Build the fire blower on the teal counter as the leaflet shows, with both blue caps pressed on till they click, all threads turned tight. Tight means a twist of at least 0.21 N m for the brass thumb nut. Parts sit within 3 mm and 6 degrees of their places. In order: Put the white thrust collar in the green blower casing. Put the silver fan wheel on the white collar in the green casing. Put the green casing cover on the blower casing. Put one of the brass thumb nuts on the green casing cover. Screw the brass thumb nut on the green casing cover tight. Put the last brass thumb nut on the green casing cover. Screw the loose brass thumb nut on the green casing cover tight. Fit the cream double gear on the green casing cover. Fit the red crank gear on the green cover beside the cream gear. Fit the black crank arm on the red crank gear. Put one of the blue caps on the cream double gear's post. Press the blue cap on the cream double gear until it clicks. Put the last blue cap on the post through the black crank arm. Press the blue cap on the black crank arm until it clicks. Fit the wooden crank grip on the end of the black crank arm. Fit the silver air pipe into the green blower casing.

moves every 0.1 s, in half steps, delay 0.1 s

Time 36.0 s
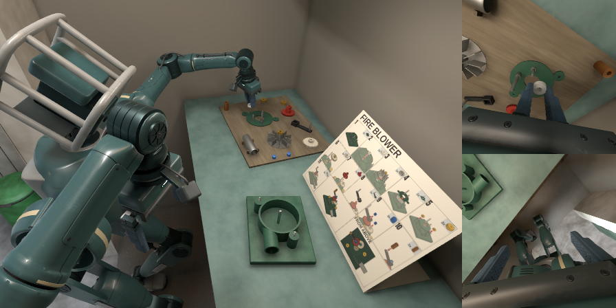C542 R467613325500600500460500409110e432590266 L523665510517598512446499584022e440623513

L479494376498528501500
L484494373498528501500e523476488
L489492373498528501500e533466481
L492490374499528503500e544466475
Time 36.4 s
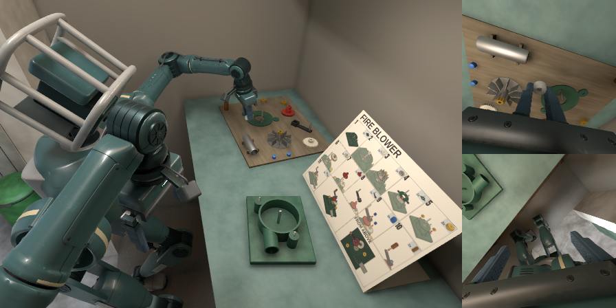C542 R467613325500600500460500409110e432590266 L519663480519598507466500594022e442621513

L496492374498528501500e551464467
L501492374498528501500e556460460
L504492377500530500500e560458451
L509492376500530500500
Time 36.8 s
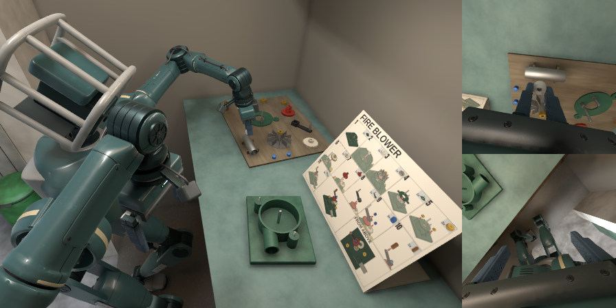C542 R467613325500600500459500409110e432590266 L518661457520598504484500599022e453612506

L513492376498528501500
L517490375498528501500
L522490376499530498500e564470418
L525490377499530498500e559474414
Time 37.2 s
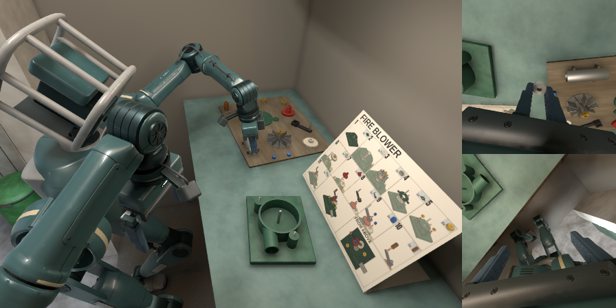C542 R467613325500600500460500409110e432590266 L522659427519598499508499600022e467605492

L528490380498528501500e556484408
L530490379498528501500e554492403
L533490380499528498500e547496399
L533490380499528498500e541500396
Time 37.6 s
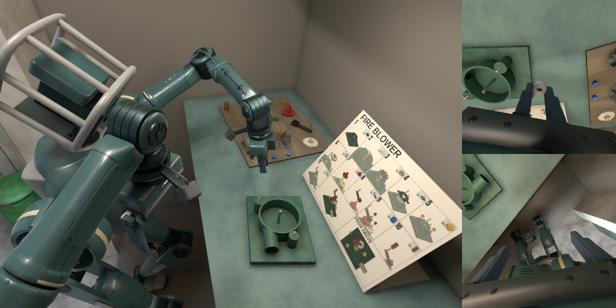C542 R467613325500600500460500409110e432590266 L528657401518598495528500596022e480601472

L531492381499528498500e533506393
L529496391499526498500e525512400
L524504407499524498500e520518411
L519516436499516498500e514518439
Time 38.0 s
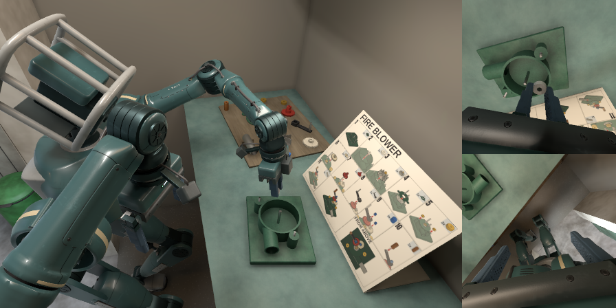C542 R467613325500600500459500409110e432590266 L534656377517598491547500588022e487602449

L510530470
L504530494500502500500
L501516502
hold
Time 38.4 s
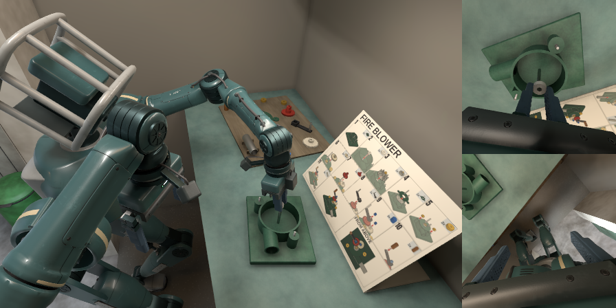C542 R467613325500600500460500409110e432590266 L536661371517598490552499586022e489606441

hold
hold
L504510495498500501500
L509518491497500499500
L507518492
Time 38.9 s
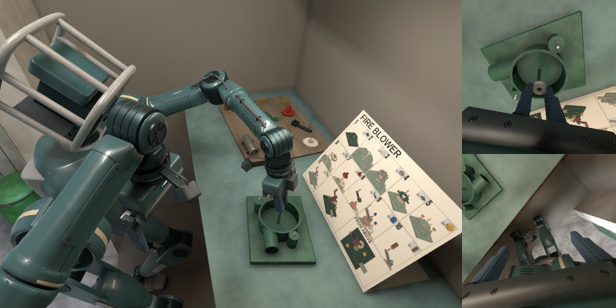C542 R467613325500600500460500409110e432590266 L537662370517598489552500586022e490607441

L503508496
L500504500
hold
L500504500
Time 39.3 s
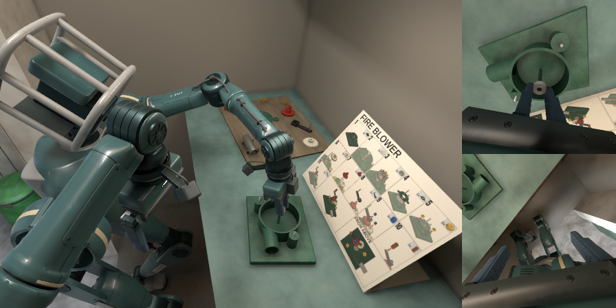C542 R467613325500600500460500409110e432590266 L537664370518598489552500586022e490608440

L500508500
L500512500
L500514500
hold
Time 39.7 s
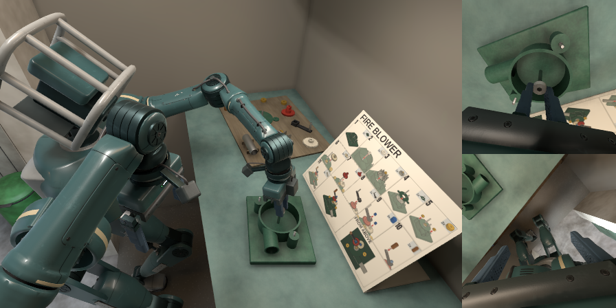C542 R467613325500600500460500409110e432590266 L537666370517598489552500586022e490609441

hold
hold
L500510500
L500524500
L502538499
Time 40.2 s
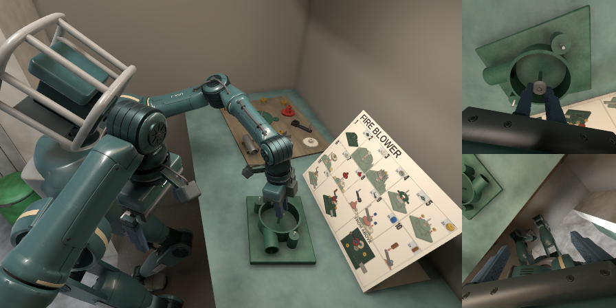C542 R467613325500600500460500409110e432590266 L537668370517598489552500586022e491610441

L502540499
L503536501e502508499
L501530502e502506499
L501520502
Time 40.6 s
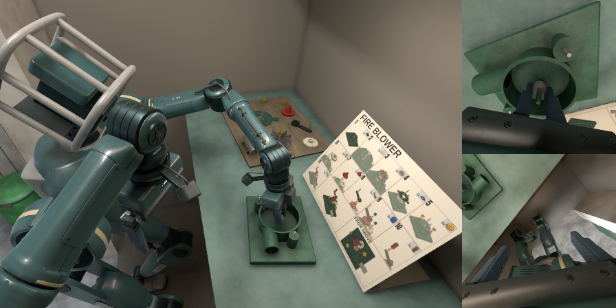C542 R467613325500600500460500409110e432590266 L537674370517598489552500586022e492613441

L502516499
L502514499
L503512501
L503508501
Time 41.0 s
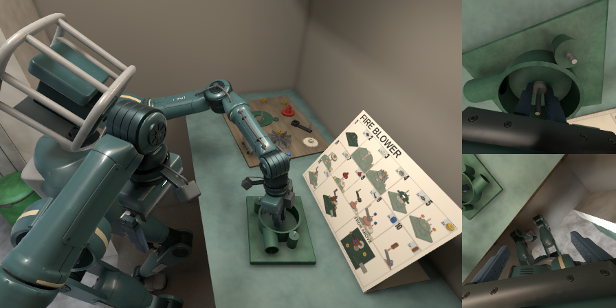C542 R467613325500600500460500409110e432590266 L537679370517598489552500586022e492615441

hold
hold
L503502501500498500518
hold
L502502499500500500500
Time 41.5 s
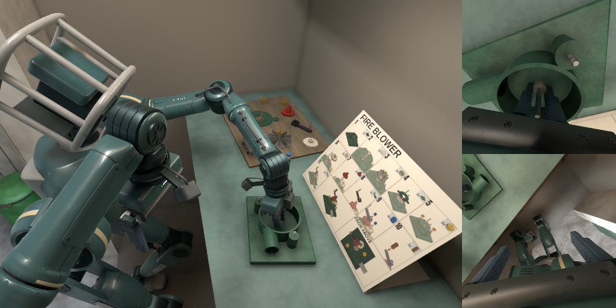C542 R467613325500600500460500409110e432590266 L537680370517598489552500586022e492615441

L500502500
hold
hold
L501490502
L501470502
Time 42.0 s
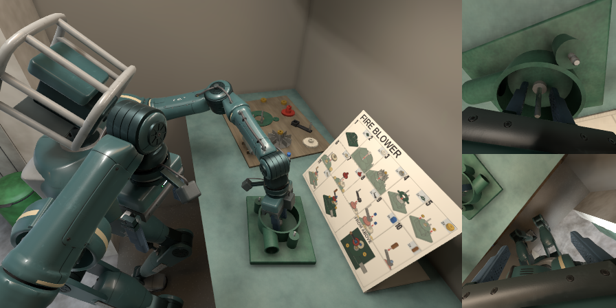C542 R467613325500600500460500409110e432590266 L537680370517598489552500586039e492615440

L500448500
L497440499
L498436501e490468498
L500432504e488466499
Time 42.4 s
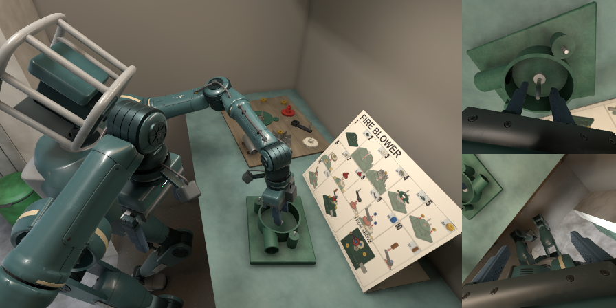C542 R467613325500600500460500409110e432590266 L537671370517598489551500586040e491611441

L505438527501494502500e488470515
L509456565502486504500e491478543
L515476600503480505500e490488568
L518494619503476505500e487496581
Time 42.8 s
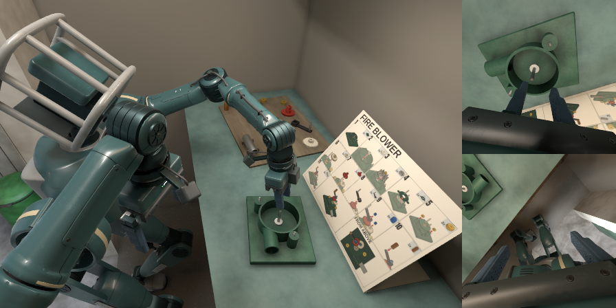C542 R467613325500600500460500409110e432590266 L538658376517598491547500588040e489605445

L517506626502474508500e484502582
L518508628502474508500e482506579
L518508628504474507500e481508573
L517508626504476507500e478510567
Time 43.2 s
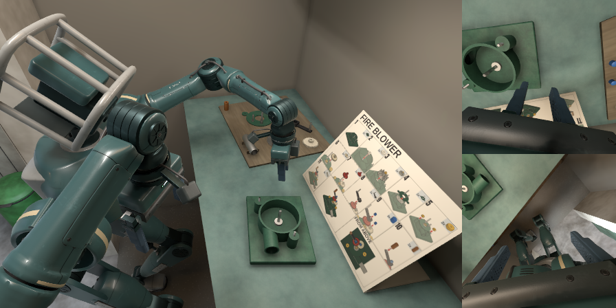C542 R467613325500600500459500409110e432590266 L542658402513599494530501595040e486605462

L517508626502476508500e477510561
L519506625501474506500
L519506625501474506500
L517508626502474508500
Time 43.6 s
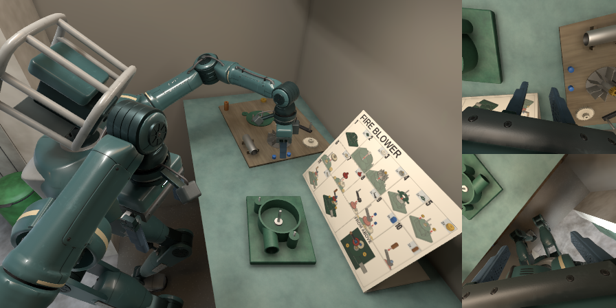C542 R467613325500600500460500409110e432590266 L545660429509600498512501599040e481608476

L516508624502474508500e483512533
L518508623501474506500e486508525
L517508617501476506500
L516510602501480506500
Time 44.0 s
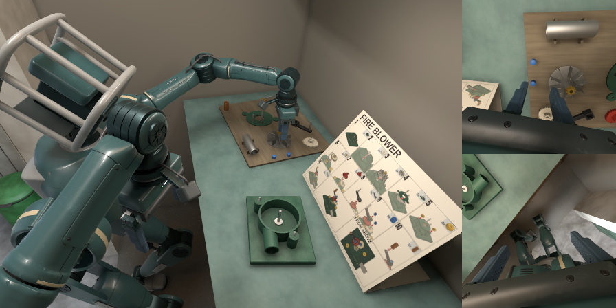C542 R467613325500600500459500409110e432590266 L549661456503600499493501600040e477611483

L511518573500486504500
L507530539501492502500
L503528514
L502516504
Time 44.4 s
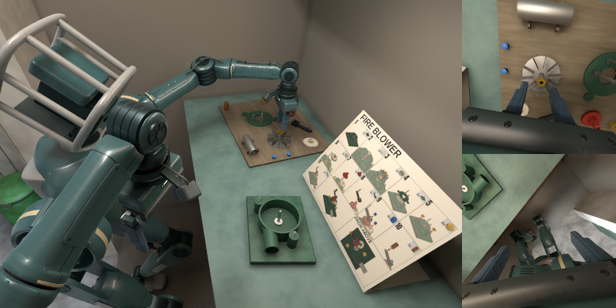C542 R467613325500600500460500409110e432590266 L551665472500600499482501598040e477615485

hold
hold
hold
L500512500
L498524501
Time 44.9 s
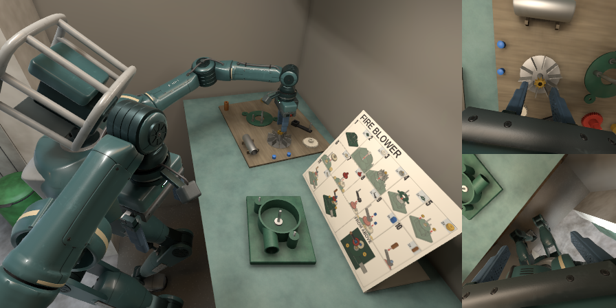C542 R467613325500600500460500409110e432590266 L551668473500600500482500598040e477615486

L498532501500498500500
L499530503
L501528502e501504502
L500524500
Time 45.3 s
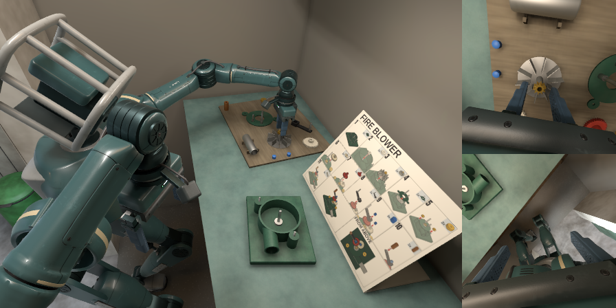C542 R467613325500600500460500409110e432590266 L551673473500600500481500598040e477618487

L499514498
hold
hold
hold
